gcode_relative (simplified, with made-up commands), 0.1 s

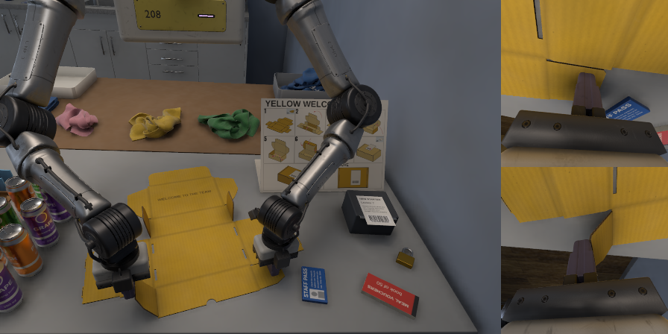R 506 -124 69, 0 -1 -100, -18 98 -1, 0. L 446 197 15, 0 1 -100, -19 98 1, 0. Base. Camera 907 41 664, -80 14 -59, 14 99 6

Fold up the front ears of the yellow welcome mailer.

T1 G91 G1 X-2.9 Y14.2 Z-0.3
T2 G91 G1 X0.0 Y0.0 Z0.0 A0.0 B0.0 C0.0 S0.2
